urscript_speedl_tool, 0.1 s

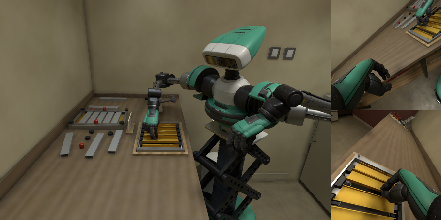R -37 532 945, 7 100 1, -17 2 -99, 0, tips 14 40 124, 23 50 125, 6 54 125, -10 43 56, -22 41 51. L 254 378 591, 1 100 1, 100 -1 5, 16, tips 15 -31 125, 23 -61 126, 7 -62 126, -10 -40 66, -21 -39 59. Base. Camera 573, 1 38 93, 100 -3 0

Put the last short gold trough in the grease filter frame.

speedl(in_tool([-0.002, 0.003, 0.030, 0.00, 0.00, 0.00]), a=5) # right
rq_move(255) # right
set_thumb([0.000, 0.000, 0.000]) # right
set_index([0.000, 0.000, 0.000]) # right
set_middle([0.000, 0.000, 0.000]) # right
set_ring([0.000, 0.000, 0.000]) # right
set_little([0.000, 0.000, 0.000]) # right
speedl(in_tool([0.000, 0.000, 0.000, 0.00, 0.00, 0.00]), a=5) # left
rq_move(213) # left
set_thumb([0.000, 0.000, 0.000]) # left
set_index([0.000, 0.000, 0.000]) # left
set_middle([0.000, 0.000, 0.000]) # left
set_ring([0.000, 0.000, 0.000]) # left
set_little([0.000, 0.000, 0.000]) # left
set_base([0.000, 0.000, 0.00])
